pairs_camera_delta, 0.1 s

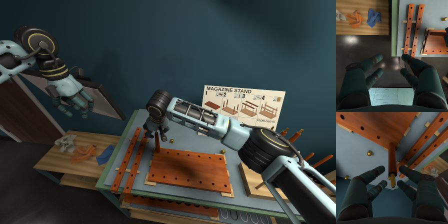R -57 89 577, -14 52 84, -93 23 -30, 27, tips 19 -22 131, 19 22 131, -19 21 131, -19 -20 131. L -317 -3 447, 0 75 66, 99 9 -10, 39, tips 19 27 131, 19 -27 131, -19 -27 131, -19 27 131. Base. Head 7 41. Camera 1419, 0 -75 -66

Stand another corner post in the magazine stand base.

R: position x=+0 y=-6 z=-5 thumb thumb_x=+0 thumb_y=+0 thumb_z=+0 index index_x=+0 index_y=+0 index_z=+0 middle middle_x=+0 middle_y=+0 middle_z=+0 ring ring_x=+0 ring_y=+0 ring_z=+0 | L: position x=+0 y=+0 z=+0 grip=+1 thumb thumb_x=+0 thumb_y=+1 thumb_z=+0 index index_x=+0 index_y=+0 index_z=+0 middle middle_x=+0 middle_y=+0 middle_z=+0 ring ring_x=+0 ring_y=+0 ring_z=+0 | base forward=+0 left=+0 turn_left=+0.0
